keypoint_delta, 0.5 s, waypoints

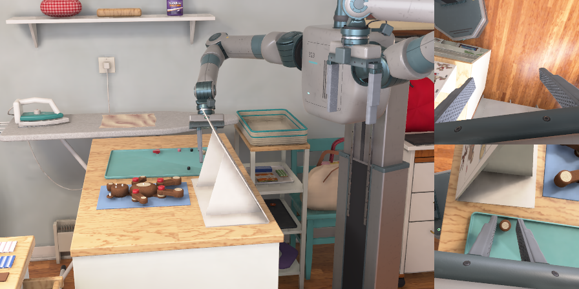R -37 679 2080, 4 90 -42, -100 0 -10, 38. L 320 338 1391, 0 100 0, 48 0 -87, 128. Base. Camera 736, 0 29 96, 100 1 0

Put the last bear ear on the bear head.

R501534500 L500500500 B500500500
